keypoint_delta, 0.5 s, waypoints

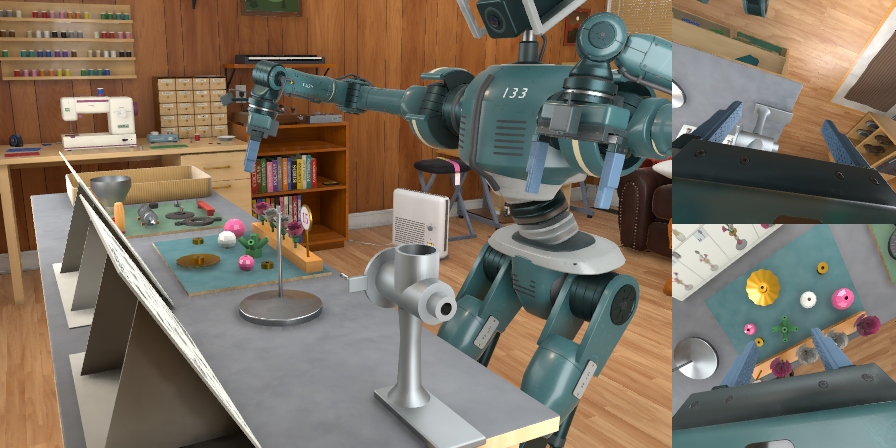R -204 237 1497, -26 97 -4, -15 0 99, 74. L 319 179 880, -17 98 -10, 51 0 -86, 110. Base. Camera 467, 0 25 97, 100 0 0

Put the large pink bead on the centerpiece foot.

R450544545424493613605495535 L500500500500500500499500500 B500500500
